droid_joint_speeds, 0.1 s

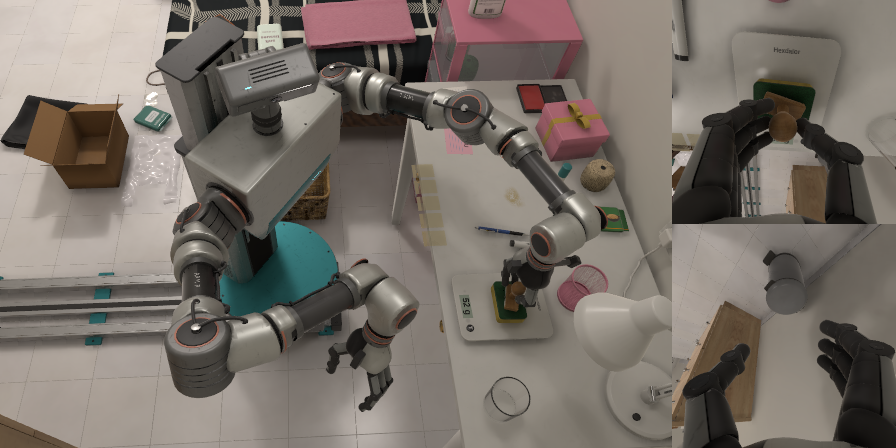R joints 128 43 -120 123 106 -101 76, 498 -328 105, -4 -46 -89, 100 -9 0, 80, tips 0 -50 145, 23 48 146, 0 48 147, -23 48 146. L joints 111 3 -121 38 -55 90 -24, 695 59 111, 0 0 -100, 60 -80 0, 26, tips 0 22 145, 23 -19 146, 0 -22 147, -23 -19 146. Torso joints 454. Base. Camera 622 -603 1215, -28 44 -85, 83 56 2

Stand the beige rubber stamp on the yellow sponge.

[0.00, 0.00, 0.00, 0.00, 0.00, 0.00, 0.00, 0.37, 0.000, 0.000, 0.000, 0.000, 0.000, 0.000, 0.000, 0.000, 0.000, 0.000, 0.000, 0.000, 0.00, 0.00, 0.00, 0.00, 0.00, 0.00, 0.00, 0.80, 0.000, 0.021, 0.002, 0.000, 0.000, 0.000, 0.000, -0.020, 0.000, 0.000, 0.000, 0.000, 0.000, 0.000, 0.000, 0.00]
